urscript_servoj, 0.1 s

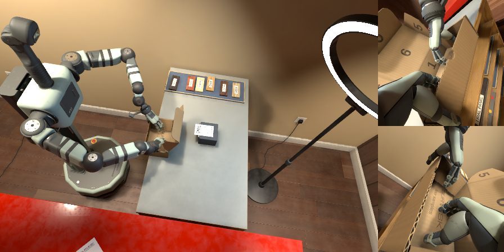R joints 84 23 79 67 41 -15 -111, 575 -49 875, 0 0 -100, 35 94 0, 61, tips 12 6 106, 18 76 106, 3 82 105, -10 82 102. L joints 83 37 82 104 44 33 -64, 526 82 893, 7 1 -100, -89 46 -6, 81, tips 11 6 103, 18 -89 104, 3 -90 106, -11 -91 102. Torso joints 771. Base. Camera 756 -631 2179, -1 50 -86, 99 14 7
servoj([1.4597, 0.4023, 1.3812, 1.1669, 0.7182, -0.2553, -1.9355]) # right
rq_move(63) # right
set_thumb([0.012, 0.006, 0.106]) # right
set_index([0.018, 0.076, 0.106]) # right
set_middle([0.003, 0.082, 0.105]) # right
set_ring([-0.010, 0.082, 0.102]) # right
servoj([1.4443, 0.6500, 1.4295, 1.8236, 0.7761, 0.5744, -1.1186]) # left
rq_move(0) # left
set_thumb([0.011, 0.006, 0.103]) # left
set_index([0.018, -0.089, 0.104]) # left
set_middle([0.003, -0.090, 0.106]) # left
set_ring([-0.011, -0.091, 0.102]) # left
set_torso([0.771])
set_base([0.000, 0.000, 0.0000])

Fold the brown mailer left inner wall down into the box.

servoj([1.4348, 0.3929, 1.3651, 1.1445, 0.7142, -0.2514, -1.9436]) # right
rq_move(54) # right
set_thumb([0.012, 0.002, 0.105]) # right
set_index([0.018, 0.078, 0.106]) # right
set_middle([0.003, 0.080, 0.105]) # right
servoj([1.4412, 0.7230, 1.3896, 1.8489, 0.6428, 0.5084, -1.3380]) # left
set_thumb([0.012, 0.010, 0.103]) # left
set_index([0.018, -0.088, 0.105]) # left
set_middle([0.003, -0.089, 0.105]) # left
set_ring([-0.011, -0.087, 0.103]) # left
set_torso([0.770])
set_base([0.000, 0.000, -0.0001])
